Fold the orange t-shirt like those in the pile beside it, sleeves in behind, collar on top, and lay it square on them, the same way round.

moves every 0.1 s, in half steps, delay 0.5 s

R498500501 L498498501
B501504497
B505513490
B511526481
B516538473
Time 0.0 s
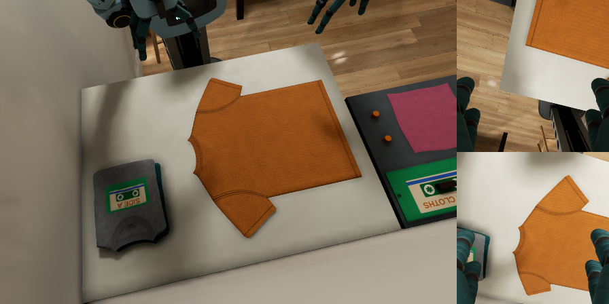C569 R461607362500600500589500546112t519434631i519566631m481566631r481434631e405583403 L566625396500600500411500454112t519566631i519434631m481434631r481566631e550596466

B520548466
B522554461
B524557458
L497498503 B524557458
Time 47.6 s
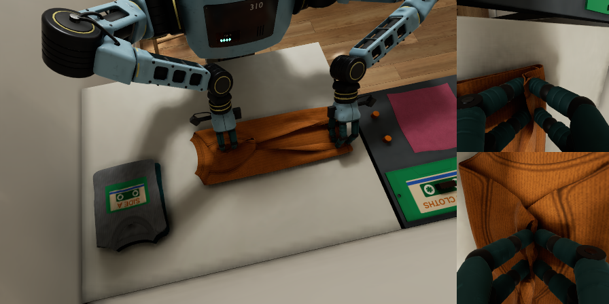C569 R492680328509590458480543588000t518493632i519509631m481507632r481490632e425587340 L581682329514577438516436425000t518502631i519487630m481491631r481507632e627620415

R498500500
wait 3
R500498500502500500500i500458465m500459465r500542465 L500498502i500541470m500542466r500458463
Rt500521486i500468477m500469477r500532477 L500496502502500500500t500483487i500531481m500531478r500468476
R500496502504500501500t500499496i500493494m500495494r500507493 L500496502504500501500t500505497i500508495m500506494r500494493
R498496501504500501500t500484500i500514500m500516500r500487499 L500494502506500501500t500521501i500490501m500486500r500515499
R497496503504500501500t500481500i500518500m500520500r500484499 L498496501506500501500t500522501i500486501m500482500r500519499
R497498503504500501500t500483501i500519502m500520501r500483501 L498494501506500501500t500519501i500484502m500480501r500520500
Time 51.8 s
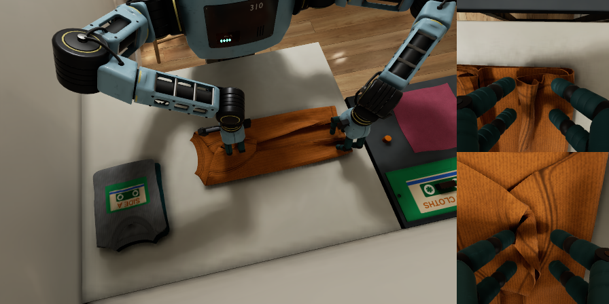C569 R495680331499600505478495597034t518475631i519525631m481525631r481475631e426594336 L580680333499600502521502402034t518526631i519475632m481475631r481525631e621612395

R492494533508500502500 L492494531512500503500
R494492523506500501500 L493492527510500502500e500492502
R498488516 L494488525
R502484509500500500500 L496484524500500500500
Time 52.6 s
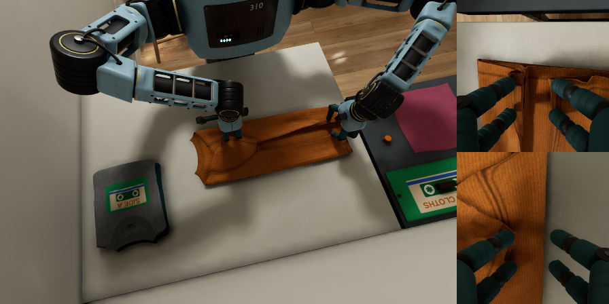C569 R493679343496598519479481596034t518475631i519525631m481525631r481475631e425595336 L578679343495597522521522405034t518526631i519475632m481475631r481525631e621612395

R521454497494500499500e512472511 L502458517492500498500
R519454497 L502458515
R517462496496500499500 L501464511494500499500
R513470497 L502470509
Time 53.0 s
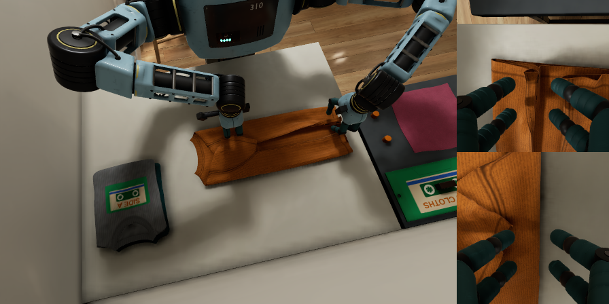C569 R494675343496598517479482596034t518475631i519525631m481525631r481475631e425593336 L578675346496598519521520404034t518526631i519475632m481475631r481525631e622611398

R509480498
hold
R500496500
hold
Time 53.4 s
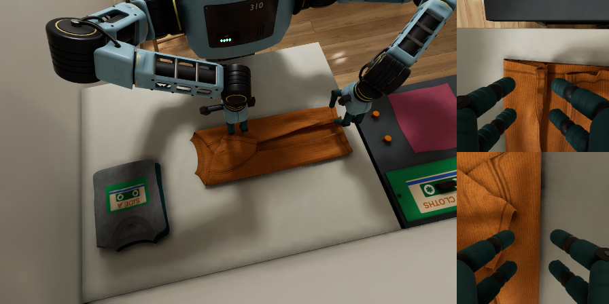C569 R498668343496599514478485597034t518475631i519525631m481525631r481475631e427589338 L578669349497599515521516404034t518526631i519475632m481475631r481525631e623610403

hold
L498498500
L496498499 B500500502
L495498497 B500500504
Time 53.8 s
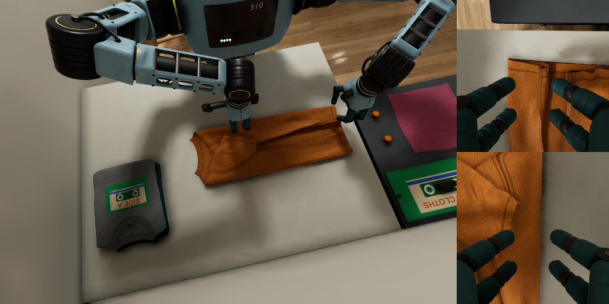C569 R499665342497599514479486597034t518475631i519525631m481525631r481475631e428588338 L579666350497599514521514403034t518526631i519475632m481475631r481525631e624610405

L491498494500502500500 B500499506
L490498491500504500500 B500499508
L486498488500506500500 B499499510
L485500484498506500500 B499499512
L483500484498508500500 B500499514
L481500479500508500500 B500499515
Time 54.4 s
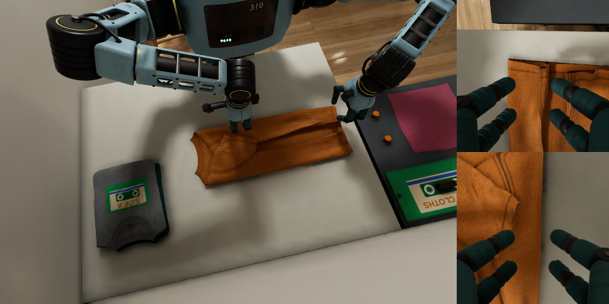C569 R500665342497599513478486597034t518475631i519525631m481525631r481475631e428588338 L579666350497599514522514403034t518526631i519475632m481475631r481525631e624610405

L479500476500508500500 B500499517
L475498475500508500500 B499499518
L476498473500510500500 B499498520
L474498473500512500500 B500498521
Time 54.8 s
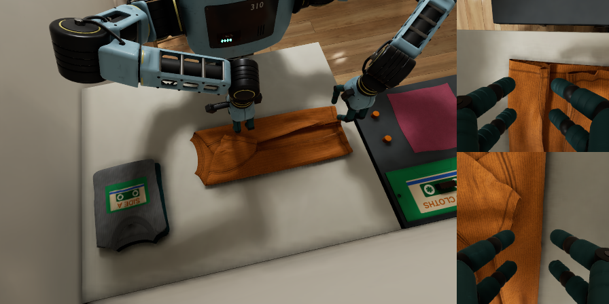C569 R502665342496599513475486596034t518475631i519525631m481525631r481475631e430588336 L579666350497599514522515403034t518526631i519475632m481475631r481525631e623609406

L473498469498512500500 B500498522
L471500466498512500500 B499499522
L469500466498512500500 B499498523
L469498468500512500500 B500498524
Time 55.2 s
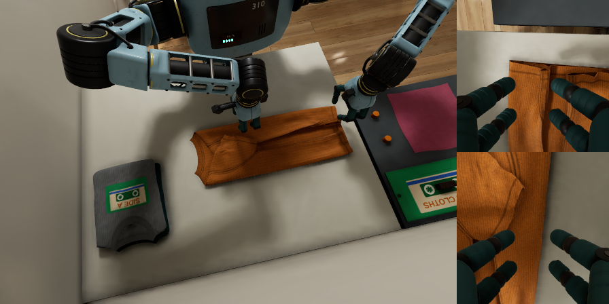C569 R505665342496599513471486595034t518475631i519525631m481525631r481475631e435588333 L579666350497599514522515404034t518526631i519475632m481475631r481525631e622608407

L467498465500512500500e477486453 B500498524
L468500463500512500500 B499498524
L469500466498514500500 B499498524
L469498468498514500500 B500498524
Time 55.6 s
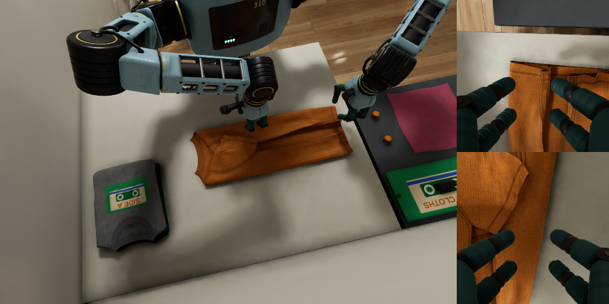C569 R510665343495599513464486592034t518475631i519525631m481525631r481475631e440588329 L580666351497599514523515404034t518526631i519475632m481475631r481525631e620606409

L469498466498512500500 B500498524
L472500464500512500500 B499498524
L471498466500512500500 B499499523
L470498470500512500500 B500499521
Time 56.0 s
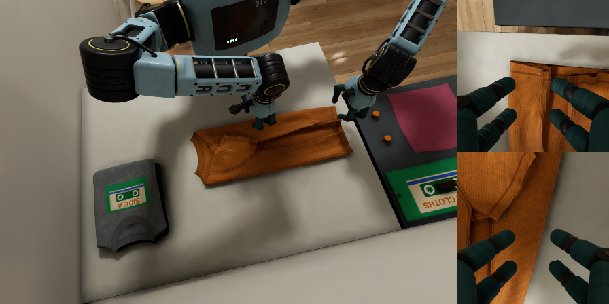C569 R515665344494599512458486590034t518475631i519525631m481525631r481475631e446588325 L579666351497599514523515404034t518526631i519475632m481475631r481525631e617605410

L472498470498512501500 B500498520
L474500471498510500500 B499498519
L476500473498510500500 B499499518
L479498476500508500500 B500499517
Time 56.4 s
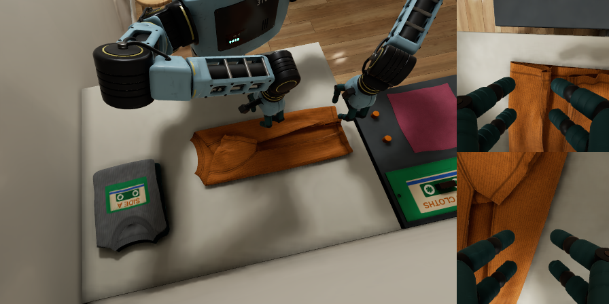C569 R520665346493599512451486586034t518475631i519525631m481525631r481475631e453588322 L580666351497599514523515404034t518526631i519475632m481475631r481525631e614604412

L481498479500508500500 B500499515
L482500479500506500500 B500499513
L484500482498506500500 B500499511
L487498486498506500500 B500499509
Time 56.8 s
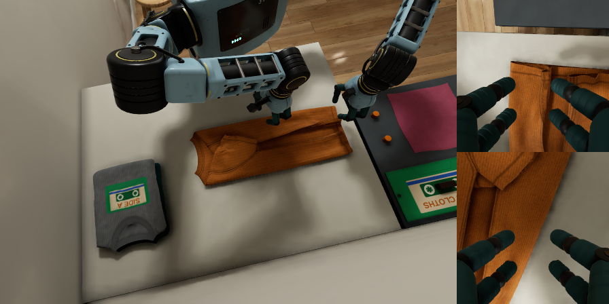C569 R524665348492599512446486583034t518475631i519525631m481525631r481475631e458588320 L579666351497599514523515404034t518526631i519475632m481475631r481525631e611604413

L488498489 B499499507
L492498492500504500500 B500500506
hold
L497500497
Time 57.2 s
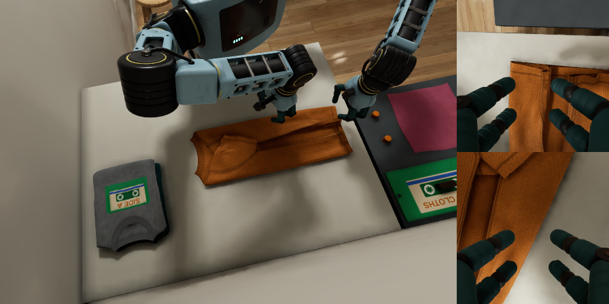C569 R527665349492599511443486581034t518475631i519525631m481525631r481475631e463588318 L580666351497599514523515404034t518526631i519475632m481475631r481525631e609604414

hold
hold
hold
hold
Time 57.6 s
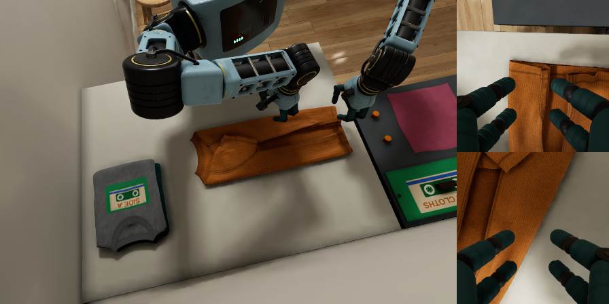C569 R528665350491599511441486579034t518475631i519525631m481525631r481475631e465588317 L579666350497599514522514404034t518526631i519475632m481475631r481525631e607604414

hold
R503500497500496500500t500496500i500504500m500504500r500496500 L500500502498504500500t500504500i500496499m500496500r500504500
R509500490500494500500 L497498503496510499500
R519500482500488498500 L497498505495516497500
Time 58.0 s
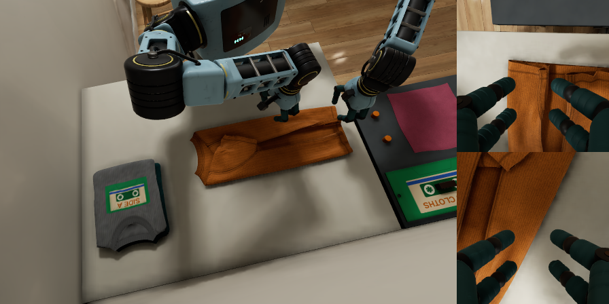C569 R529665350491599511440486579034t518475631i519525631m481525631r481475631e465588317 L579666350497599514522514403034t518526631i519475632m481475631r481525631e607604414

R527498474499484498500 L496498507493522496500
R535498467499478496500 L496500509491528494500i500499500
R541500461499474496500 L496502509489534493500
R547500458499472496500 L493502511487540493500
R550502457499470496500 L496502509487542493500
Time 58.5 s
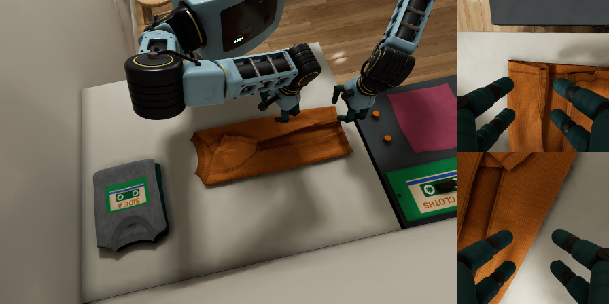C569 R529665349491599511440486579038t518473631i519526631m481527631r481473631e466588317 L579666350497599514521514403038t518527631i519473631m481473631r481527631e607604414

R552502457500468494500 L495502511487544493500
R553502460500468494500 L495504511487544493500
R552502463500468494500 L495504511485544492500
R553502468498468493500 L494506509485544492500
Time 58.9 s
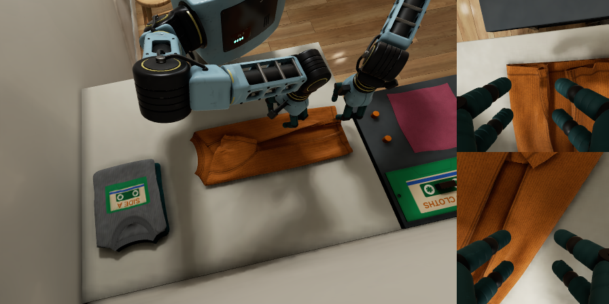C569 R533665345491599510433487573042t518471631i519529631m481529631r481471631e469590316 L579666351501600510509510401042t518529631i519471631m481471631r481529631e608603416

R552502472498468493500 L496506509485544492500
R554502474498468493500 L494508509487544493500
R553502478500468494500 L496508509487544493500
R554502482500468494500 L496508509487544493500
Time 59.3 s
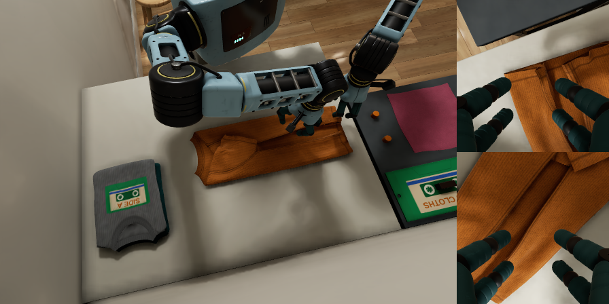C569 R543665337492599509420488558042t518471631i519529631m481529631r481471631e474593316 L578667352507600501483502401042t518529631i519471631m481471631r481529631e610603419

R555504487499468496500 L498508510485544492500
R556508491497466497500 L496510507485544492500e511504530
R561512495496466499500 L496512507485544492500
R565514495496466499500 L496512507487544493500
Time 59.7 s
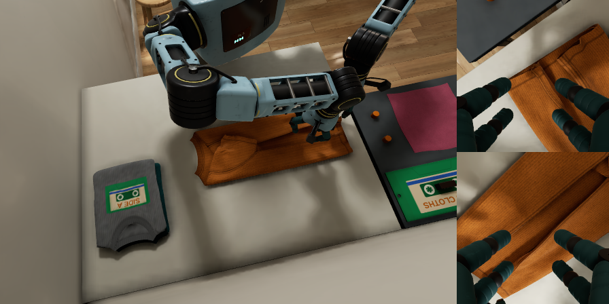C569 R550666332493600507411491545042t518471631i519529631m481529631r481471631e481597317 L578668353510599492463496407042t518529631i519471631m481471631r481529631e612604423

R567518496496466499500 L496512507487544493500
R566520498494466499500 L498512508487544493500
R562524501494466499500 L498514508485544492500
R555526501494466499500 L498514508485544492500
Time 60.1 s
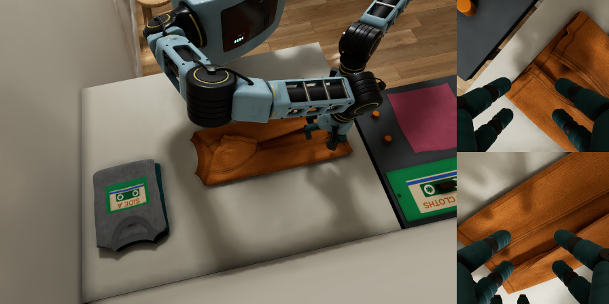C569 R561666329494600506404493526042t518471631i519529631m481529631r481471631e488600319 L577669354511597481438492422042t518529631i519471631m481471631r481529631e614605427

R545528503496466499500 L497516505485544492500
R534528502496466499500 L497516505487542493500
R522530501498474500500 L497518503487536493500
R514530501498482500500 L497520503489530493500
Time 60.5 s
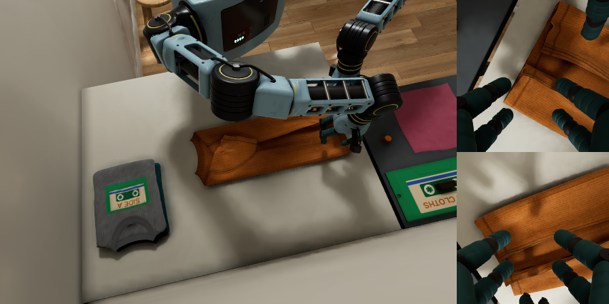C569 R571669328493600503401493508042t518471631i519529631m481529631r481471631e499605325 L577671355509595471421490440042t518529631i519471631m481471631r481529631e615607432

R506528501499488498500 L497524503491522494500
R503526503499492498500 L497524503496516493500
R500520502500494498500 L498520501495510495500
R498516501500496500500 L498516501497506495500
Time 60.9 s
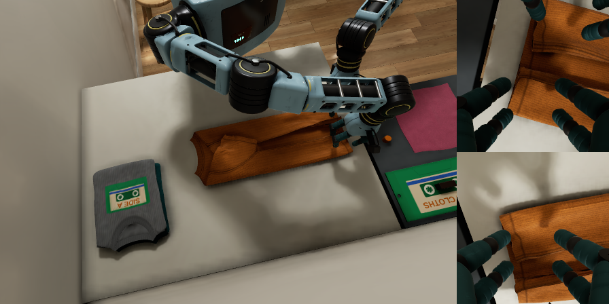C569 R580674328493600500401493489042t518471631i519529631m481529631r481471631e507610332 L577674356505592462408489461042t518529631i519471631m481471631r481529631e617610438

L498510501499504498500
hold
hold
hold
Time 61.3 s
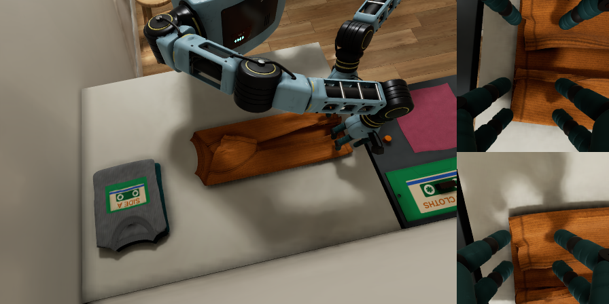C569 R582678329493600499402493480042t518471631i519529631m481529631r481471631e509613334 L577677356503590457403491475042t518529631i519471631m481471631r481529631e618613441

R498502500 L498502500
R498506500 L500504500
R498512500 L500508500
R498514501 L501510502
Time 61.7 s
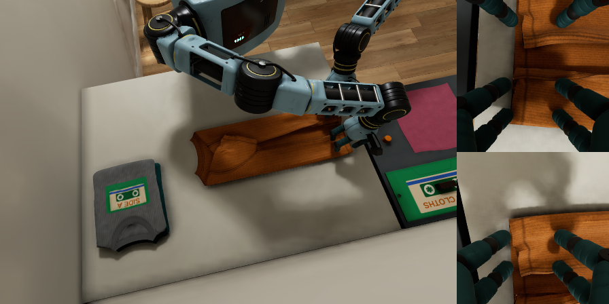C569 R582681329493600499403493479042t518471631i519529631m481529631r481471631e510614334 L577680356503590456403493479042t518529631i519471631m481471631r481529631e618614441

R498516501 L501514502
R498516501 L501514502
R498516501 L500512500
R498512501 L500510500
R498508501 Le499496496
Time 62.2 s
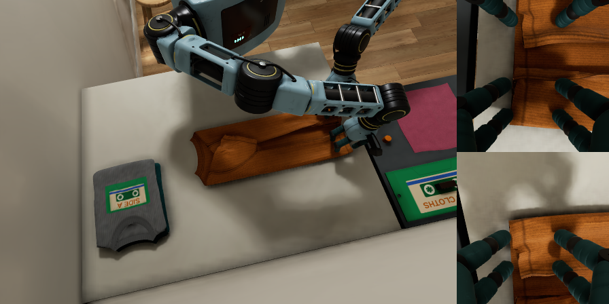C569 R582681328493600498403493479042t518471631i519529631m481529631r481471631e510615334 L577680356503590456403493479042t518529631i519471631m481471631r481529631e618614441

Lm500499501
hold
Ri500501501r500500501
Lr500500501
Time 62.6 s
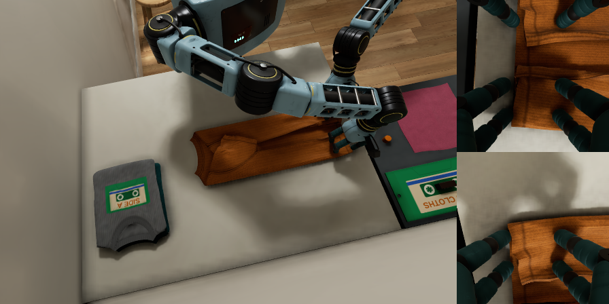C569 R582684329493600498403493479042t518471631i519529631m481529631r481471631e510617335 L578682356503590456403493479042t518529631i519471631m481471631r481529631e618615441

Rt500500501r500499501 Lm500498502
Rt500504500i500495500m500496500r500504500 Lt500496500i500504500m500503501r500495500
R494504499t500505500r500505500 L496506499
R492504498t500505500i500494500m500496500 L492508498t500496500i500504500m500504500r500495499
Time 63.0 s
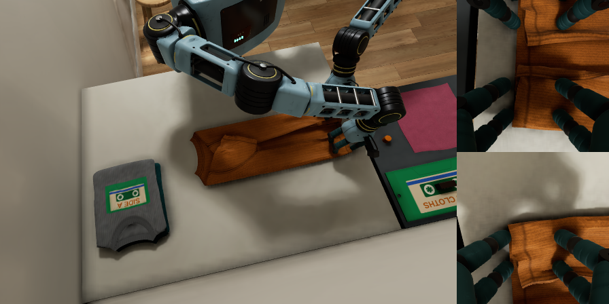C569 R582685329493600498403493479042t518471631i519529631m481529631r481471630e511617335 L578683356504590456402494479042t518529631i519471631m481472630r481529631e618614441

R490504498t500505500i500494499m500496500r500505500 L490506498t500496500i500504500r500495500
R490504498t500505500i500494500m500496500 L488506497t500496500i500504500r500495500
R490504498t500505500i500494500m500496500r500504500 L488506499t500496500i500504500
R488504497t500505500i500495500m500496500r500504500 L488506499t500496500i500504500m500499500r500495500
Rt500505500i500494500m500496500r500504500 L488506499t500496500i500504500r500495500
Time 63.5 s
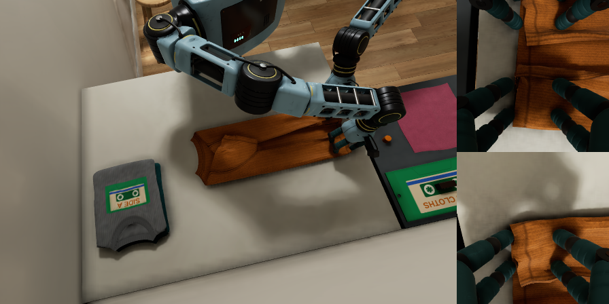C569 R582685329493600498403493479037t518474631i519527631m481527631r481474631e510617335 L578683356504590456402494479036t518526631i519474631m481472631r481527631e618614441

R490502498t500505500i500495500m500496500r500504500 L488506497t500496500i500504500r500495500
R490502498t500505500i500495500m500496500r500504500 L488506497t500496500i500504500m500499501r500495500
R490502498t500505500i500495500r500504500 L490506498t500496500i500504500m500500501r500495500
R490504498t500505500i500495500m500497501r500504501 L490506498t500496500i500504500m500500501r500495500
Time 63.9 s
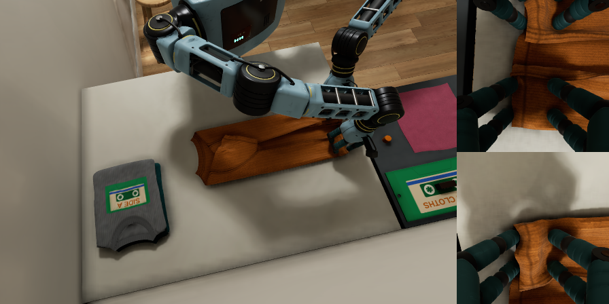C569 R581685328493600498403493479026t518480631i519522631m481523631r481478631e510617334 L577683356504590456403494479027t518521631i519478631m481471631r481523631e618614440

R490504498t500505500i500495500m500497501r500504501 L490506498t500496500i500504500r500495500
R490504498t500505500i500495500m500496501r500505500 L488506497t500496500i500504500m500500501r500495500
R490504498t500506500i500495500m500496501r500506500 L488506497t500496500i500504500r500495500
R490504498t500502499i500494500m500495500r500507499 L488506497t500496500i500504500m500501500r500494500
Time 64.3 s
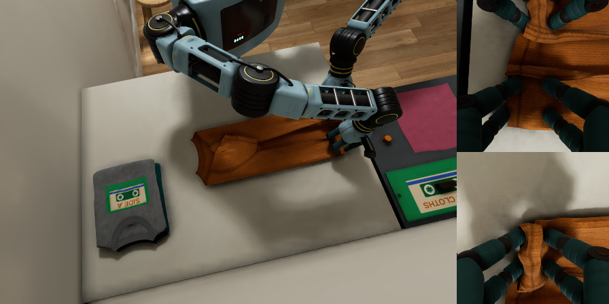C569 R580685328493600498403493479016t518486631i519517631m481518630r481483631e509616332 L575682356504590456402494479017t518516631i519483631m481467631r481518631e618614439

R490504498i500499500m500494500 L488506497t500496501i500504501m500501500r500494500
Ri500500499m500494499r500508499 Lt500496500i500504500m500501500r500494499
Rm500494499r500503499 Lt500495500i500505500m500501500r500494499
R494506499t500513495i500481492m500483492r500519491 Lt500494500i500505500m500501500r500494500
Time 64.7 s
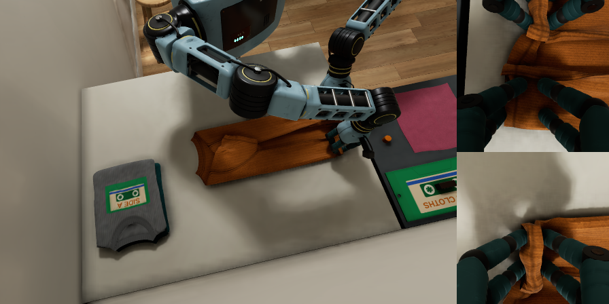C569 R579685328493600498403493479009t518489632i519514631m481514631r481487632e507615331 L574682355504590456402494479008t518511631i519487631m481463631r481513631e617614438

Rt500523487i500465479m500468479r500534477 Li500505500m500501500
Rt500529480i500457467m500459466r500543464 Lt500495499i500507499r500495499
Rm500460468r500542466 Li500508499r500495500
Lt500486492i500520489m500521498r500483490
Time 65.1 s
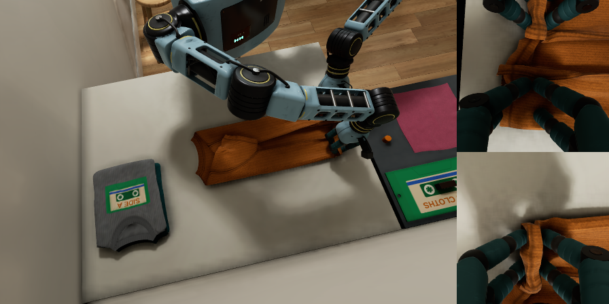C569 R578684328493600498403493479009t518489632i519514632m481511632r481488633e506615330 L573682355504590456403494479000t518507631i519492631m481459631r481508631e617614437

Rt500528482i500459468 Lt500475484i500535475m500539491r500469477
Lt500468476i500544461m500550481r500464466
Li500544461m500538483r500474475
Lt500469478r500476477
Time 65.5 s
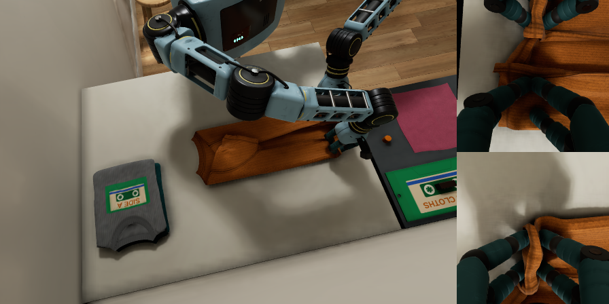C569 R577685328493600498403493479003t518492630i519511630m481509631r481490631e506615330 L573682355504590456403494479000t518504632i519492633m481458631r481504631e617614436

R498500500 L498498501t500470478
R498494500 L498494501
R498484500 L496484501
R496474499 L494472500r500476477
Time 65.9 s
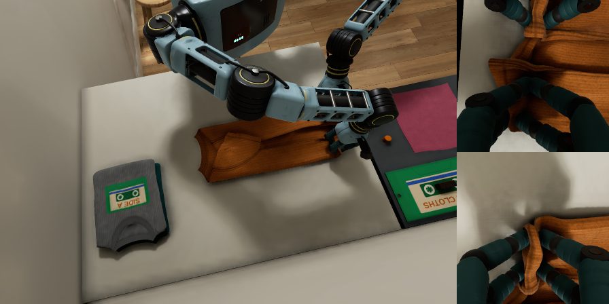C569 R577685328493600498403493479003t518492630i519511630m481509630r481490631e506615330 L573683355504590456403493479000t518502631i519493633m481473629r481489623e617614436

R494464499 L489462501
R492458498500500498500 L487456501
R488454497 L484454500500500498500
R484454498501500496500 L480456497501500496500
R478454497e477466486 L474456496
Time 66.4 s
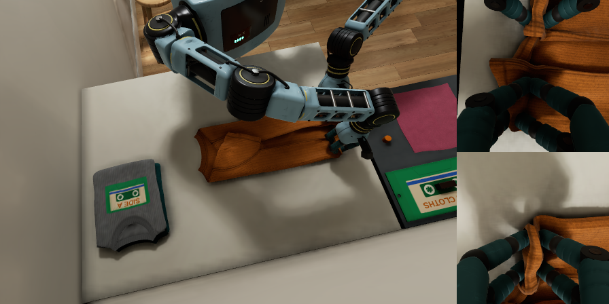C569 R577683327493600498403493479003t518492630i519511630m481509630r481490631e506614330 L573682355503590456403493478000t518502631i519493633m481474629r481489623e617614437

R474454496501500496500 L470458495501500496500
R470458495 L468460494501500496500
R470462495501500496500 L468464494
R472470495 L470472495
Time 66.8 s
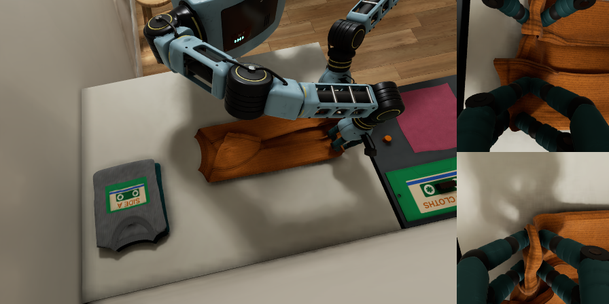C569 R577677327494600498403493479003t518492630i519511630m481509630r481490631e504611329 L571675355503590456403493479000t518502631i519493633m481474629r481489624e617611437

R478476497 L474478496500500498500
R484484498 L482486498
Le496488493
hold
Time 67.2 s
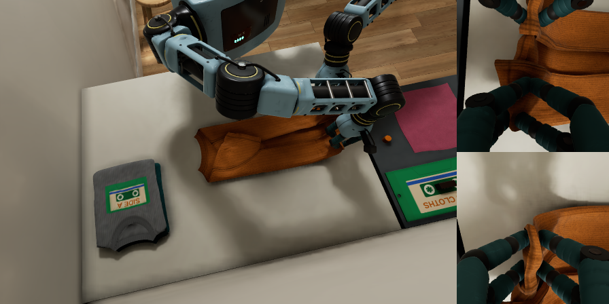C569 R573670326496600499402495478003t518492630i519511630m481509630r481490631e500605326 L567668354505590456402495478000t518502631i519493633m481474629r481489624e616607434

hold
hold
hold
hold
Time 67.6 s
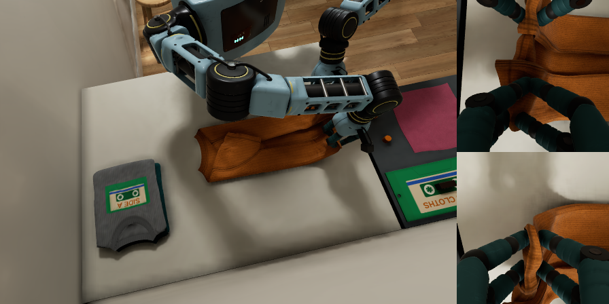C569 R570666326497600499402497479003t518492630i519511630m481509630r481490631e496602324 L564665353507590457402497478000t518502631i519493633m481474629r481489623e614605430

R494496500 L494494500
R490490500500500498500 L488488499
R482482498501500496500 L480482497500500498500
R476476496501500494500 L474476496
R468468494501500494500 L465468493501500496500
R463464493501500494500 L459462492501500496500
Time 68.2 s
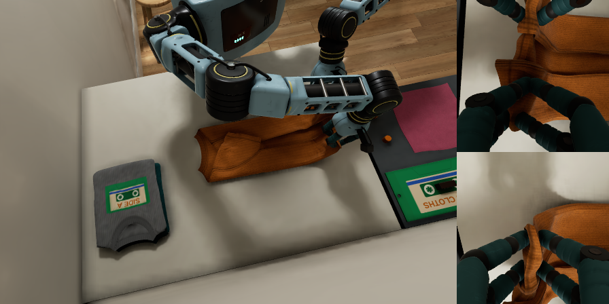C569 R570666326496600499402496479003t518492630i519511630m481509630r481490631e495602323 L563665354506590457402496478000t518502631i519493633m481474629r481489623e614604430

R459460492501500494500 L453458490501500494500
R454458493502500492500 L449458491501500494500
R451460492502500492500 L447458491501500494500
R449460491502500492500 L445458490
